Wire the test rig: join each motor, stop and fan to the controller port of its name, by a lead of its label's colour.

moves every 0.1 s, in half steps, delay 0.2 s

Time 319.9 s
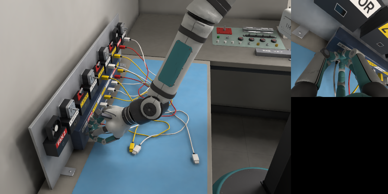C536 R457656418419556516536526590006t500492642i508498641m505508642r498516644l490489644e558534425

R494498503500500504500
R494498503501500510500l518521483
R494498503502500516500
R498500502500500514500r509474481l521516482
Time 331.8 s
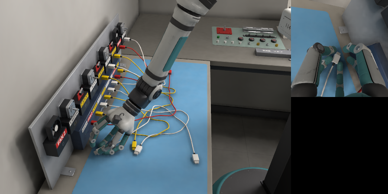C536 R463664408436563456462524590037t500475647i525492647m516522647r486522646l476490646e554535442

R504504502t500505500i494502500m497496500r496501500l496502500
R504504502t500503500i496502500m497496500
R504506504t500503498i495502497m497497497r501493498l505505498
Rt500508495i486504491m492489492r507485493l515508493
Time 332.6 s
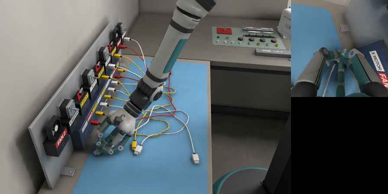C536 R464666409436563456462524589008t500490643i508498642m505508643r496515644l488488644e554537442

R504490502t500514490i479506483m487481482r510475481l523517481
R502482502r511475481
R500474502
R500470502
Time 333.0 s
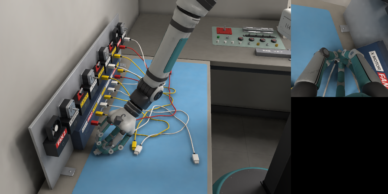C536 R464665409436563456462524589007t500491643i507498642m505509643r496515644l488488644e554536442

R502472502
R502480502
Rl522518481
hold
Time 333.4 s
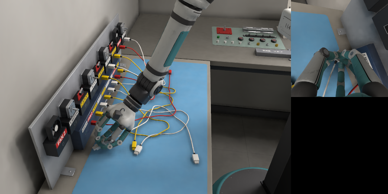C536 R464659409436563456462524589007t500491642i507499642m505509643r496515644l489488644e554531443

hold
hold
R504478502496514504500
R506462505491530505500
R507464507491538507500
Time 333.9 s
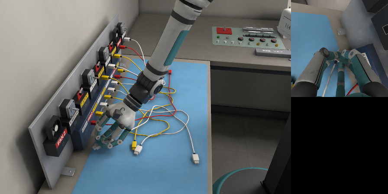C536 R464659409435563457463525590007t500491642i507499642m505509643r496515644l488488644e554531443

R507476511495542507500
R506486515499546508500
R504492519501548508500
R502502520503548508500
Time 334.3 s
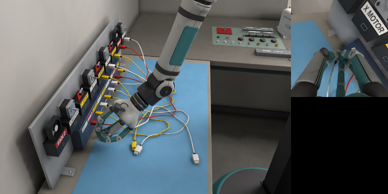C536 R464652411422557474489528595007t500491642i507499642m505509643r496515644l489488644e556525437

R496510520505548509500
R490516519505542507500
R480524516504530504500
R478520514502518504500
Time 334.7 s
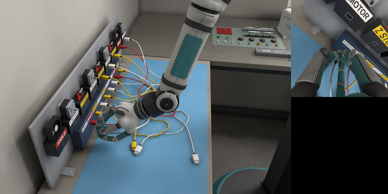C536 R464653416415553504521526594007t500491642i506499641m505509643r496515644l489488644e558527428

R489510507500508502500
hold
hold
R502498502
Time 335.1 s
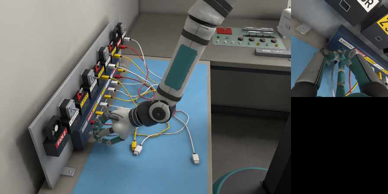C536 R460657418415551514531526592007t500491642i506499641m505509643r496515644l489488644e558534424

Rl521519482
hold
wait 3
R496496504502500500500
R487496505506502499500
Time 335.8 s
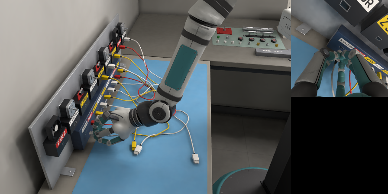C536 R460657418415551514531526592007t500491642i506499641m505509643r496515644l488488644e558534424

R487496505
R492498503
R494498503
R496498504
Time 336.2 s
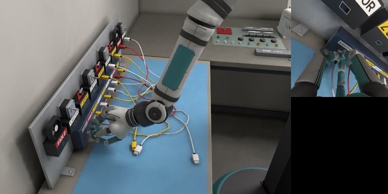C536 R458656419416551516532523592007t500491642i506499641m505509643r496515644l488488644e558535424

R494496503
R490498503
R492498503
hold
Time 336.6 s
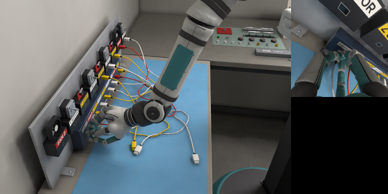C536 R457656419416551516532523592007t500491642i506499641m505509643r496515644l488488644e558536425

hold
hold
R496496504501500508500t500517487i476507479m484476477r514471475l526521476
R496498504502500516500t500527476i466510461m478467459r520462456l536526458
R496498504502500520500t500528474i465510459m477466456r521461453l537527455
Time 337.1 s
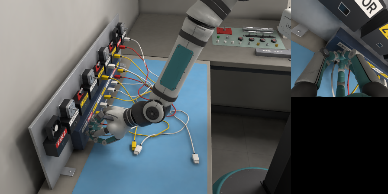C536 R456656419416551516532523592007t500491642i506499641m505509643r496515644l488488644e558536425

R496498504502500520500m477466455r521461454l538525454
R492498503502500514500m477466455
R489498505i469509462
R485498506i470509463r518461455l534525456
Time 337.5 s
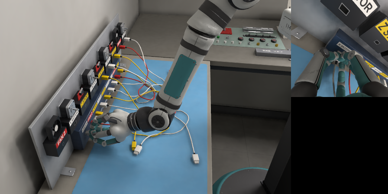C536 R457657419410540517528525593007t500492642i502501639m505509643r498515643l490489643e558541424

R481498506
R479498506i470508464
R477500507l534525457
Rr518461456
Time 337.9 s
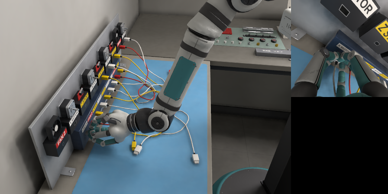C536 R455656419409539517528525593007t500492641i501501638m506509643r499515643l492489642e557542424

R479500508
hold
hold
hold
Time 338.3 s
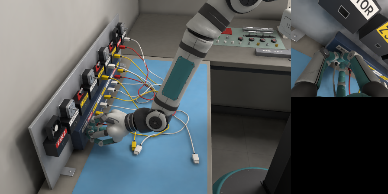C536 R454657419409539517528525593006t500492641i500501637m507509643r500515642l491489642e557543424

R497498506t500525479i473507470m477469461r516463462l533523463
R506496505t500523481i475507474m478470465r515465466l531522467
R506496503t500521483i477506477m479472468r514467469l529522470
Rt500520484i478506478m480473470r513468471l528521471
Rt500493505i513494509m502503504r490500504l491506504
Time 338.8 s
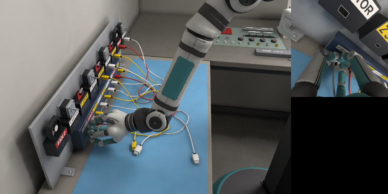C536 R454656419409538517528525593007t500492641i501501638m507509643r499515643l491488642e557543424

R504498504t500495505m501501504
Rt500497504m499500503
Rt500501499i503498502m496496497r497494498l502508498
Rt500514491i482506488m487482485r510479487l519514487
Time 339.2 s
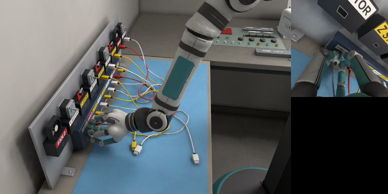C536 R454656419409538517528525593015t500486646i508498643m509511647r494517646l485488646e557542424

Rt500523482i468510473m480473471r518468473l532518473
Rt500524481i468511469m481472469r518466468l534520469
Rt500522483i470510471m481473470r517468470l531521471
Rt500518486i474508477m484476475r514471476l527519476
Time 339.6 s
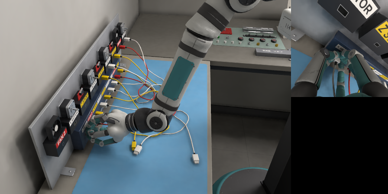C536 R454657419409538517528525593007t500491643i507498643m505508644r496515645l488488645e557543424

R500498500t500514490i480506484m487480482r510476482l521517483
R498496500t500510493i484505488m490484486r508479486l517515487
Rt500508495i487504491m491487489r506482489l514514490
R500498500t500505497i491502495m494491494r504488494l510507494
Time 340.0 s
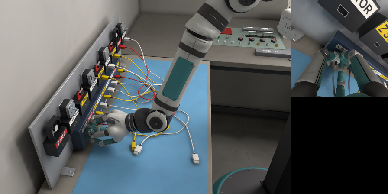C536 R454656419409538518528525593006t500491643i506499642m505508644r496515645l488488644e557543424

Rt500501500i497501499m499498499r501497499l503502499
Rt500500499i499500500m500499500r500499500l500500499
Rt500501499m500500499r500499499l500500499
R502496502500500502500i498501498m499499499r501497499l502501499
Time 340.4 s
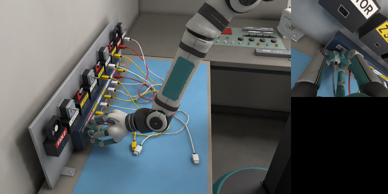C536 R454656419409538517528525593010t500489644i508498644m505509645r496517646l487488645e557543424

R504494502i498501498r501497499l501501500
R508494501t500497500i505498500m503503500r497499499l497502500
R512492499t500491502i510496502m506507501r494502500l493501501
R516492500t500495502i507497502m504504501r496499500l497502501
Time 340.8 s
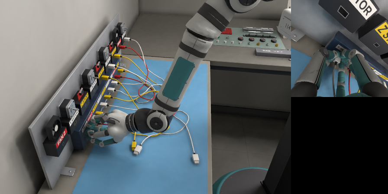C536 R455656419409538517528525593012t500488644i509498644m506510645r495518646l486487645e557543424

R520490498t500494501i507497502m504505501r494501500l494502501
R528486499500496500500m503503501r494500500l496503501
R540476499500486498500t500493500i507498500m505505500r494504500l493502500
R548468500500472496500t500491501i509497501m506507501r494506501l491500500
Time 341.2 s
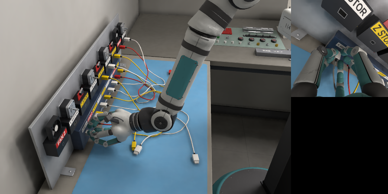C536 R458655418409537517528525593024t500481646i518494646m511516646r489519646l480490646e558540423

R546472501499460494500r497504501l494500500
R542484503497450492500r499502500l497500500
R538490504495448491500
R534494504493448491500i501500500
